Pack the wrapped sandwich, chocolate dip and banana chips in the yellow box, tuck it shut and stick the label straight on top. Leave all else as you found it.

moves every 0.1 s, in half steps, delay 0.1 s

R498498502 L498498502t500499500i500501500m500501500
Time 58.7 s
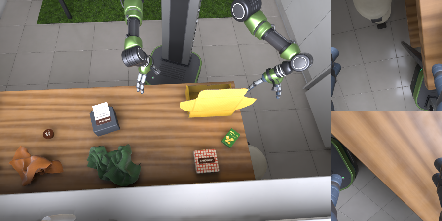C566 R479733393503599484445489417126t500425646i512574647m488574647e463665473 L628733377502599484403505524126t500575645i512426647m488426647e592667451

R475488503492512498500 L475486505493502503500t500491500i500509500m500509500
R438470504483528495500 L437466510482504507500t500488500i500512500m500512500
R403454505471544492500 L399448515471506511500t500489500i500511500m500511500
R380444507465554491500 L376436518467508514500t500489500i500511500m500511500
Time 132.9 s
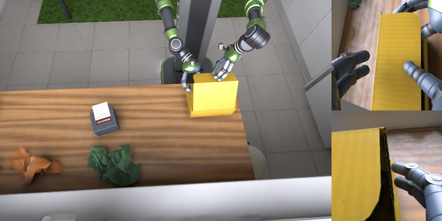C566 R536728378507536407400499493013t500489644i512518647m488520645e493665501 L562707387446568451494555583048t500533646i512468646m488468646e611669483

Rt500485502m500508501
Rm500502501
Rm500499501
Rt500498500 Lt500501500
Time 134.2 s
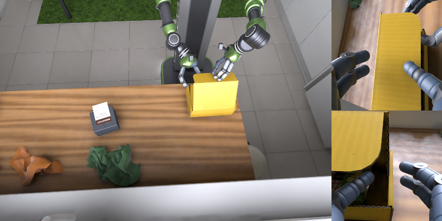C566 R534729387513535407403484480036t500473645i512526647m488526647e495663509 L562707387446568451494556583048t500533645i512468646m488468646e611669483

R475508493497456556500 Lt500500501
R473508491497454558500 Lt500500501
R473508491497454558500
R473506491495454558500
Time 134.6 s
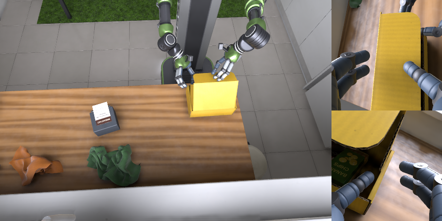C566 R530730386526539412424452456036t500473645i512526647m488526647e501664506 L562707387446568451494555583048t500533646i512468646m488468646e611669483

R476506489495456556500
R479508492495456556500
R485510493497454556500
R491512496497454558500
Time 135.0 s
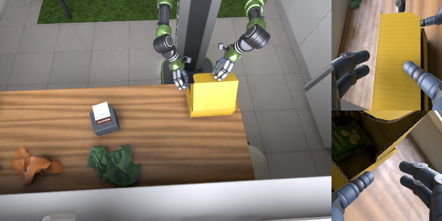C566 R526732384535547419460429442036t500473645i512526647m488526647e501666500 L562707387446568451494555583048t500533646i512468646m488468646e611669483

R496514497495454558500
R500516498495454558500
R502518500495456556500
R502520500496458552500
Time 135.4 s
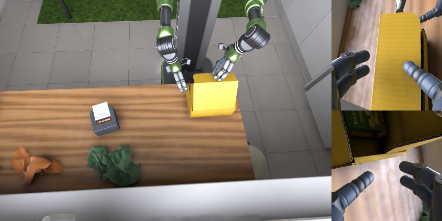C566 R525735384538558428505421439036t500473645i512526647m488526647e499667496 L562707387446568451494555583048t500533646i512468646m488468646e611669483

R504524501495466544500
R506528501497474534500
R506528501498484520500
R504528503500492510500
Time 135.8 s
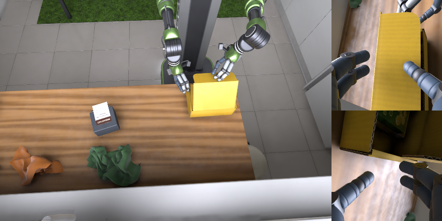C566 R526740384536566434537425445036t500473645i512526647m488526647e498668493 L562707387446568451494555583048t500533646i512468646m488468646e611669483

R502522502
R502514502
hold
Ri500496500
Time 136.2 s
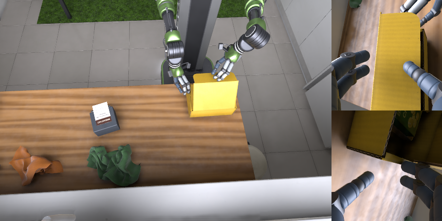C566 R526743384536567435540426446038t500473645i512530647m488526647e498668492 L562707387446568451494556583047t500532646i512468646m488468646e611669483

hold
Ri500494499
Ri500493499
L502502500t500500499
Ri500492499 L503512496506500501500
L506524491510498502500
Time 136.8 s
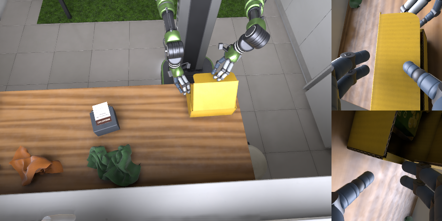C566 R526743384536567435540426447038t500473645i512529647m488526647e498668492 L562708387446568451494555583046t500532645i512468646m488468646e611669483

Ri500491499 L505534483512498500500t500501500
Ri500490499 L506542481t500502501
L505544483494500499500
Ri500489499 L504546491480500498500
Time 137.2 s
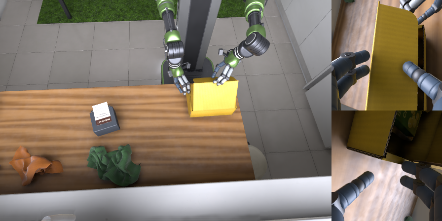C566 R526743384536567435540426447037t500473645i512529647m488526647e498668492 L562715384446570454493551586047t500533645i512468646m488468646e610669479

L502546502466500497500
Ri500489499 L499546514460500496500
Ri500488498 L498546522462500497500
L497546524470500498500
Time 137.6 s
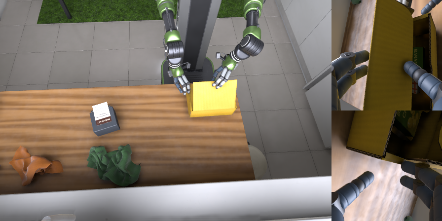C566 R526743384536566435540425447037t500473645i512528647m488526647e498668492 L562722385447560440494568573049t500533645i512468646m488467646e612669489

Ri500488498 L498544522
Ri500487498 L498542518494500499500t500496500i500503500m500504500
L500536512504500501500t500491498i500506499m500507499
Ri500487497 L498528508508500502500t500486497i500510498m500512498
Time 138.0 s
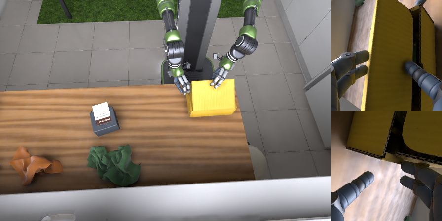C566 R526743384536566435540425447037t500473645i512528647m488526647e498668492 L562730388447556436495573569047t500532645i512470646m488467646e614669493

Ri500487497 L500516502t500490498i500507499m500510499
Ri500486497 Lt500494499m500508499
Lt500498500i500501500m500505499
Ri500486497 Lt500499501i500499501m500504500
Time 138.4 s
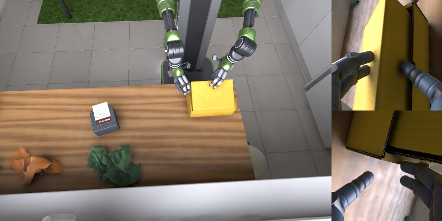C566 R526743384536566435540425447037t500473645i512528647m488526647e498668492 L562732389447558438494571570038t500527644i512475646m488470646e613669493

Lt500500501i500498501m500503500
Ri500485497 Lt500501500m500502500
Ri500485496 L498500500504500501500
R500508502 L498502510514500501500i500501500m500501500
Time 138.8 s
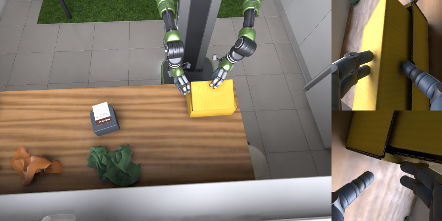C566 R526743384536566435540425447037t500473645i512527647m488526647e498668492 L562732389447558438494570571041t500529645i512473646m488470646e613669492

Ri500485496 L498506520522500500500i500500499m500499500
Ri500485496 L497514524524500501500t500501500i500498500m500499500
L497524528518500502500t500503500i500497499m500499499
L497534524504500501500t500505500i500495500m500500499
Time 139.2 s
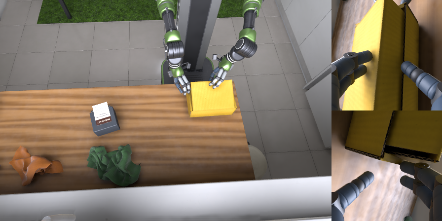C566 R526743384537566435540425447036t500473645i512527646m488526647e498668492 L562734392447565446494561579047t500530645i512471646m488462647e613669491

Ri500485497 L498538520492500500500t500505500i500494500m500501499
L499540514484500499500t500504501m500503500
L500538510484500499500m500505500
Ri500484496 L499530506486500499500m500507500
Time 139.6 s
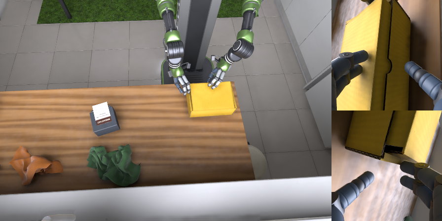C566 R526743384537566435540425447036t500473645i512527647m488526647e498668492 L562741395447561441494566575057t500535646i512466646m488458647e614669494

L499520504m500508500
L499512504496500499500m500509500
Lm500510500
Ri500483496 Lm500510499
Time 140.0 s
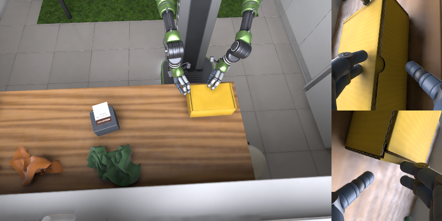C566 R526743384537566435540425447036t500473645i512527647m488526647e498668492 L562743395447559439494569572057t500536646i512465646m488459647e614668494

Lm500510499
Lm500510499
Lm500511499
R493500503i500494499m500499500 L502490500502498502500t500492500i500507501m500502500
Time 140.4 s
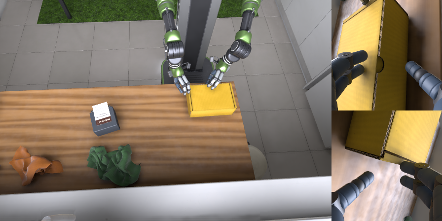C566 R526743384537566435540425447036t500473645i512527647m488526647e498668492 L562743395447559439494570572055t500536646i512465646m488461647e614668495

R484482501502502500500t500506499m500495499 L510472500503496505500t500488500i500511501m500499500
R460468498i500495499 L523452496504488511500t500487500i500512500m500497500
R428466492498504500500t500506499i500496499m500495499 L544446494508476520500t500487500i500513500
R398474488498506498500t500505499i500497500m500495499 L564448496513464529500t500497499i500503499m500504500
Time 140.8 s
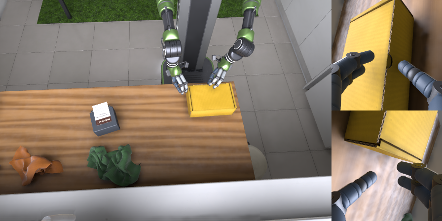C566 R520739383536566435539426446026t500479644i512522646m488522646e499668494 L566737395448558437485567573035t500522646i512478647m488461647e614668498

R376486486496508497500t500499501i500499501m500499501 L579454493515456536500t500488495i500509497m500515498
R363492483496510497500t500506499i500496499m500495499 L587458491517452540500t500497500i500505500m500506500
R358498484496510497500t500498501i500500501m500501501 L590462487519448540500t500498501i500503501m500510500
R357498482496510497500 L591464485518448542500i500501501m500511501
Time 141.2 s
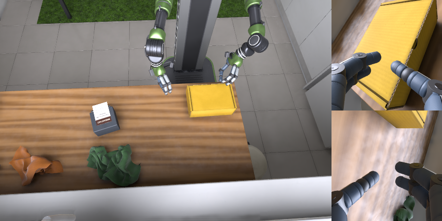C566 R496737380534564432535424446020t500482644i512519646m488518646e504668490 L581729393454553429450551570021t500516645i512484646m488470646e610667503

R357500482496510497500t500496501 L591466481518448542500m500512500
R357498482496510497500 L592464479518448542500t500498500i500502500m500506500
R356498484496510497500 L592464477519448540500t500486494i500512496m500507497
R356498484496508497500 L588464477519450540500t500501500i500501500m500502500
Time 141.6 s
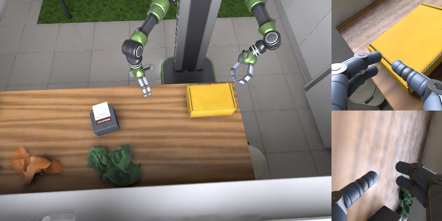C566 R470737376532562428530422446025t500478645i512521647m488520647e502669478 L598723389465552422419526553010t500512644i512487646m488482646e604667502

R358496484496508497500 L582466477517452538500m500503501
R359496482498510498500 L571472481514458531500t500507503i500495502
R359496482499510496500 L553478488509468524500i500497501
R358498484499510496500 L534486492505480515500
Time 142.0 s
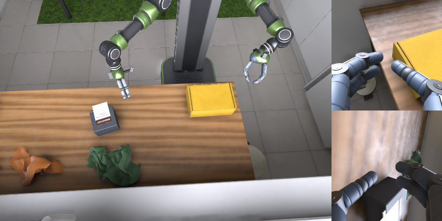C566 R445736373530560426525420446025t500478645i512521647m488520647e490668465 L611717385475553419405503531014t500516645i512486647m488484647e602667499

R358498484496508497500 L517492497
R371500485498508498500
R389506482498508498500
R420512484 L502500502500500500500
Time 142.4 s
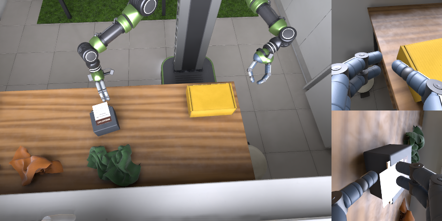C566 R421737369528558423520418446025t500478645i512521647m488520647e473662454 L613716385477553418404500527014t500516646i512485647m488485647e602667499

R456514487500504500500 L502500502
R482512490
R497506495
hold
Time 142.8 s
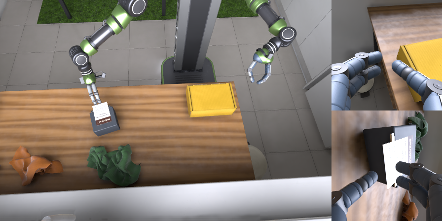C566 R415739367527557423519418446025t500478645i512521647m488520647e466658449 L613717385477553419404500527014t500516646i512485647m488485647e602667499

hold
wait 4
R502496500
hold
hold
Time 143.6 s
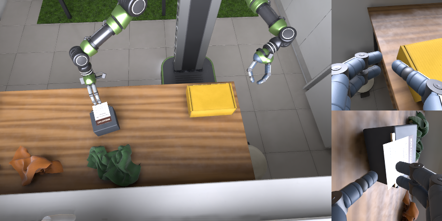C566 R415739367527558423519418446025t500478645i512521647m488520647e466658449 L613717385477553419404500527014t500516646i512485647m488485647e602667499

hold
R506502499i500498500m500499500
R511504494t500504499i500496499m500496499
R514504489t500503500i500497500m500497500
R514502482i500498499m500498499
R509500484t500504499i500496499m500496499
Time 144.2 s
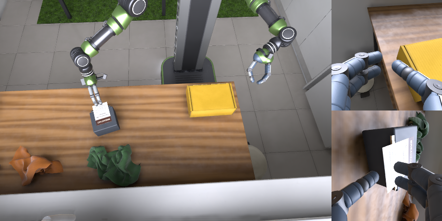C566 R416740365527558423519418446020t500481645i512518647m488518646e466658448 L613717385477553419404500527014t500516646i512485647m488485647e602667499

R507498487t500501500i500499500m500499500
Rt500503499i500497499m500497499
R502498498t500499501i500501501m500501501
hold
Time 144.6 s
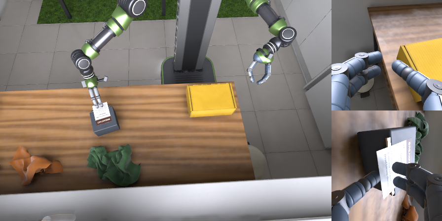C566 R417740363527558423519418446015t500483644i512515646m488515646e466657447 L613717385477553419404500527014t500516646i512485647m488485647e602667499

hold
hold
Rt500504500i500495500m500496500
Rt500505500i500494500m500495500
Rt500505500i500494500m500495500
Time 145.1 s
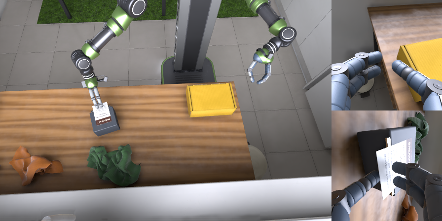C566 R417740363527558423519418446012t500485645i512513647m488514647e466657447 L613717385477553419404500527014t500516646i512485647m488485647e602667499

Rt500505500i500494500m500495500
Rt500505500i500494500m500495500
Rt500505500i500494500m500494500
Rt500505500i500499499m500494500
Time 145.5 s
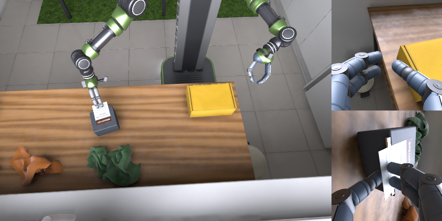C566 R417740363527558423519418446001t500490646i512508648m488509647e466657447 L613717385477553419404500527014t500516646i512485647m488485647e602667499

Rt500503499i500496498m500498499
Rt500506497i500494497m500496498
Rt500506496i500493497m500496497
Rt500507496i500492497m500494497
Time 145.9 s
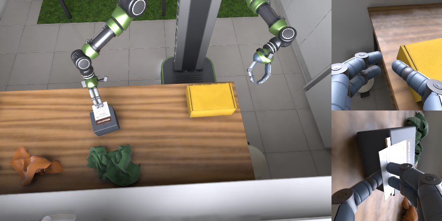C566 R417740363527558423519418446000t500491645i512508647m488508647e466657447 L613717385477553419404500527014t500516646i512485647m488485647e602667499

Rt500507497
R501496504 L500500502498502498500
R500482508 L491504496492516488500
R499466514 L482508488484534477500
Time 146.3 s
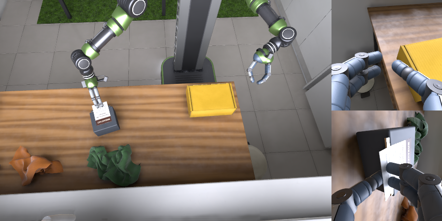C566 R417739363527557423519418446000t500492645i512507647m488508646e466658447 L613717384476552418405502530014t500516646i512485647m488485647e603668498

R495446524 L475510483478548467500
R492430529 L471512482475556462500
R491420535 L469512482473558460500
R494414540 L469512482473558460500
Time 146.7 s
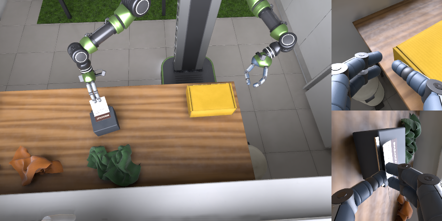C566 R416729368527558423519419445000t500493645i512506646m488507646e471661453 L607719381461547421422529556014t500516646i512485647m488485647e607669491

R513418537498502500500 L467512481474558458500
R542430533 L467512479476558458500
R581450522498504500500 L467512479476558458500
R614468512500504500500 L470512478473558460500
